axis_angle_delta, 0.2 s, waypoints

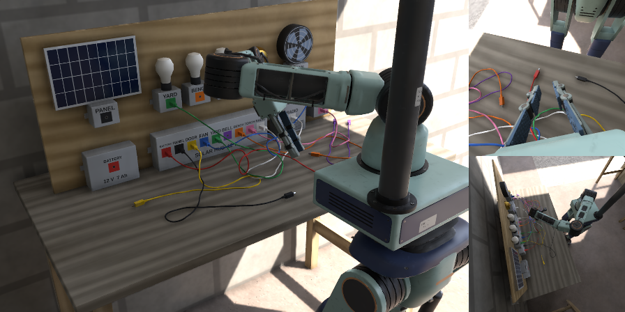R 405 -50 101, -43 -25 -87, -51 86 0, 32. Base. Camera -566 803 684, 75 -50 -43, -56 -83 -3

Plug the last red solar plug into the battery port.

position: -1.6 -2.1 -0.3; rotation: 0.00 0.00 -1.00 16.0
base: 0.0 0.0 0.0
